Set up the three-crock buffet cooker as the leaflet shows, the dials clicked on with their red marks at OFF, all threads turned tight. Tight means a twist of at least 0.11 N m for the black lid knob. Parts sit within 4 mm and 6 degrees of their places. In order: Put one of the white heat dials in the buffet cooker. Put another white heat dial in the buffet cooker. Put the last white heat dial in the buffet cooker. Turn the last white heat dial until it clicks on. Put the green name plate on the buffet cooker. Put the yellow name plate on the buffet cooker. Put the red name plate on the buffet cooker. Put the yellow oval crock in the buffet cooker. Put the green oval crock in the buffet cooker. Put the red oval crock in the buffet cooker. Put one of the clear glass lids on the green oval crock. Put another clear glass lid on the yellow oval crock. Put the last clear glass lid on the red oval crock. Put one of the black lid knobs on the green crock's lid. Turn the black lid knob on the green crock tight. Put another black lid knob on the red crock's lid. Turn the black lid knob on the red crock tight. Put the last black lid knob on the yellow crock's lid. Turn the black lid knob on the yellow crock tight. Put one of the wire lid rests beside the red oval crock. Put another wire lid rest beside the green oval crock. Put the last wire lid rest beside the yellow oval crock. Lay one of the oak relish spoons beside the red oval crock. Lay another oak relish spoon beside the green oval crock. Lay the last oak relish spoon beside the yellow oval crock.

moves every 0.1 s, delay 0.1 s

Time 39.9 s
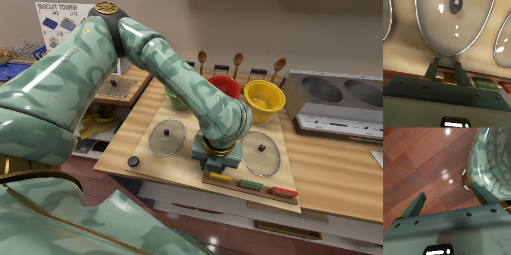C550 R567729184487597478414500551110e593606195 L516597292501600500597499476044e461522334 E530550

L486470512500494500500
L475476521500490500500
L467484528500487501500
L464487531500486501500
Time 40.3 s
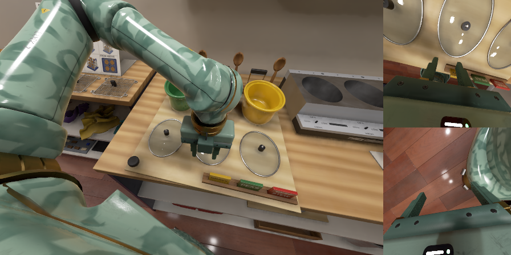C550 R567729184487597478414500551110e593606195 L507586300501600500599499489044e444515333 E530550

L464487532500486501500e447503493
L464488532500485501500
L463488532500485501500
L464488531501486501500
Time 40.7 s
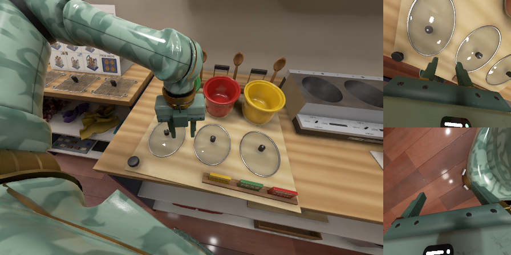C550 R567729184487597478414500551110e593606195 L492581314501600499599499511044e421517329 E530550

L466489529501487501500
L472490525500488501500
L478493519500491501500
L488496511501495501500
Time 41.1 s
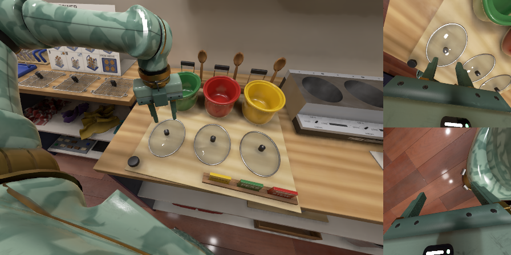C550 R567729184487597478414500551110e593606195 L480577324501600499596499527044e407519323 E530550

hold
hold
L500500500500500501500
hold
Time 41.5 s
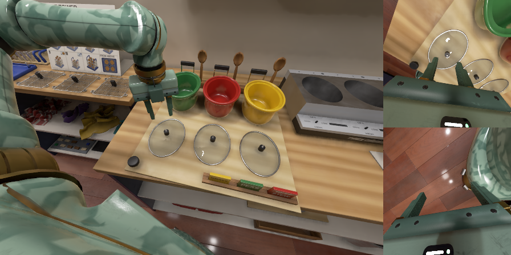C550 R567729184487597478414500551110e593606195 L479577325500600500596500528044e407519322 E530550

hold
B503496493
B508489479
B512481465
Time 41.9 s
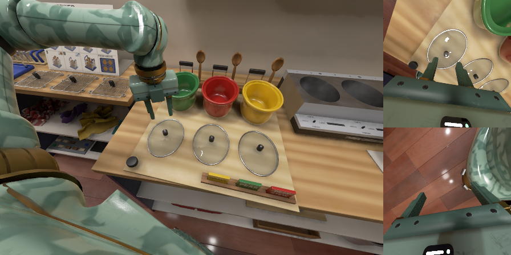C550 R568729184487597478414500551110e593606195 L479577325500600500596500528044e408519323 E530550

B517473452
B521467442
B523462433
B524460428
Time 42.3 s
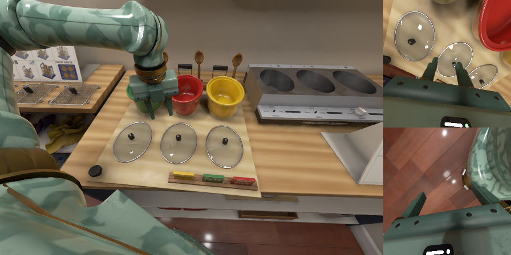C550 R567729183487597478414500551110e593606195 L479577325500600500596500528044e407519322 E530550

B525458426
B525460429
L499499499 B524462433
B521466440
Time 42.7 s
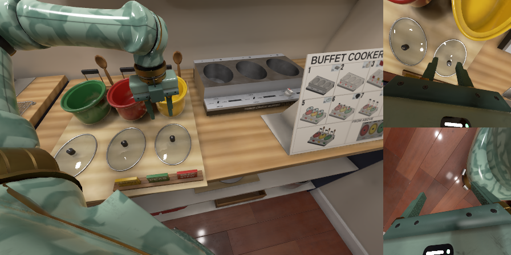C550 R567729183487597478414500551110e592606195 L479577325500600500596500528044e407519322 E530550

B517472451
B513480464
B508489479
hold
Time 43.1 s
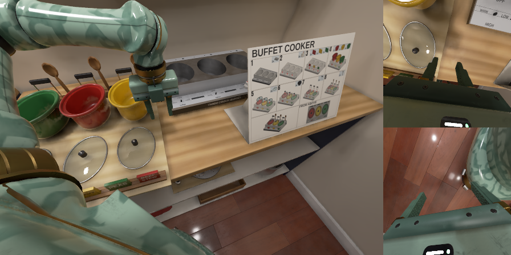C550 R567729184487597478414500551110e592606195 L479577325499600500596501528044e406519322 E530550

hold
hold
hold
L492498508
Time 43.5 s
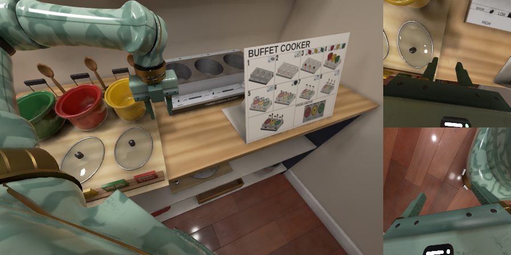C550 R567729184487597478414500551110e592606195 L479577325500600500596500528044e407519322 E530550

L482496517
L474495526
L469494532
L467494533
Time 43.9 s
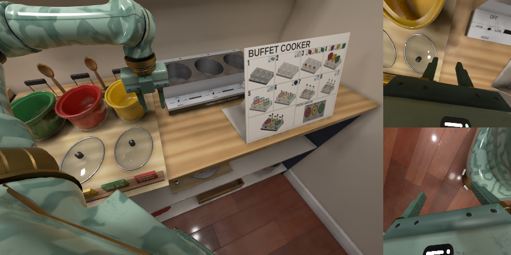C550 R567729184487597478414500551110e593606195 L469575336501600500596500528044e399524318 E530550

L467494533
L467493534500500501500
L466493535
L467493534
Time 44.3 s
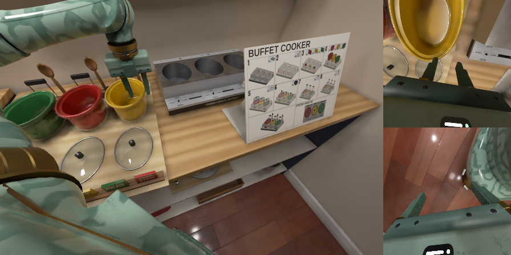C550 R567729184487597478414500551110e593606195 L455572351501600499596500528044e393528314 E530550

L467493533
L467494533
L467494534
L468494536
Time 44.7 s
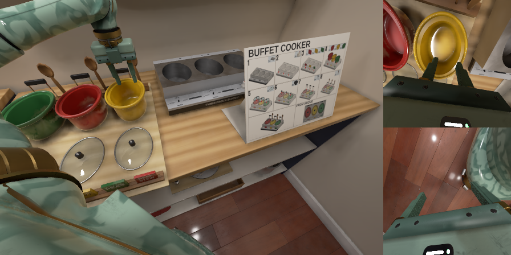C550 R567729184487597478414500551110e593606195 L441569366501600499596499528044e393529314 E530550

L470494536
L472494538
L474495540e519489514
L478497541501500502500
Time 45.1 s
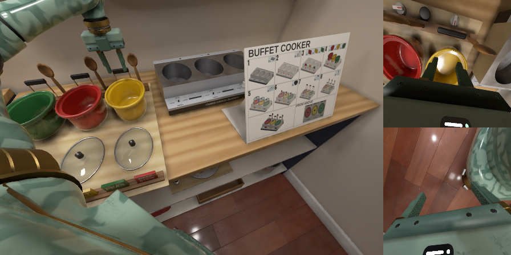C550 R567729184487597478414500551110e593606195 L429567382501600499596499528044e398526318 E530550

L481496542
L486498540501500501500
L491499534
L500499523
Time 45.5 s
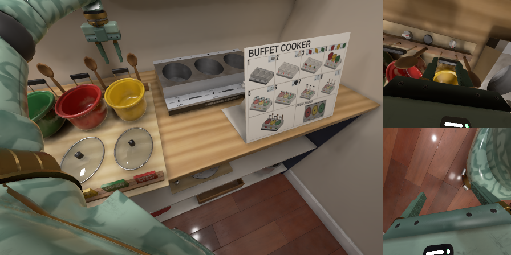C550 R567729183487597478414500551110e593606195 L422566398501600499596500528044e415523328 E530550

L507499513
L506499506
hold
hold
